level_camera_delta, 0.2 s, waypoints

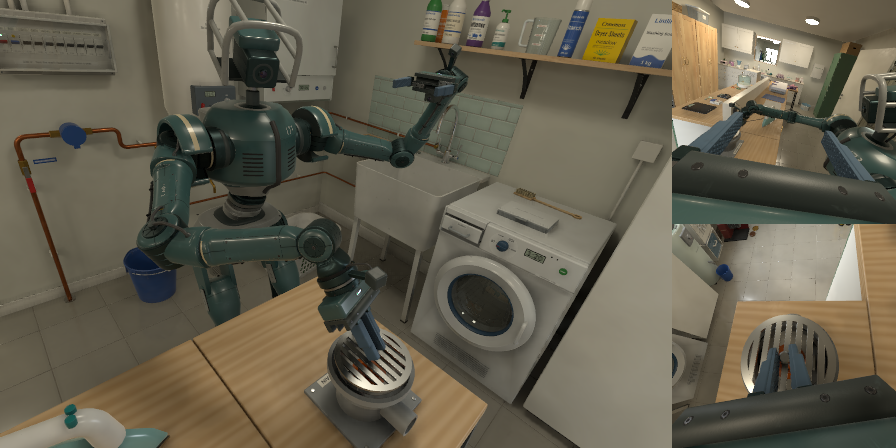R 116 459 411, 53 79 -30, -50 1 -86, 15. L 215 96 925, -67 7 -74, -74 1 67, 110. Base. Camera 595, 5 48 88, 99 -11 0

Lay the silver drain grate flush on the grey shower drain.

R499503501500500500485 L500500500
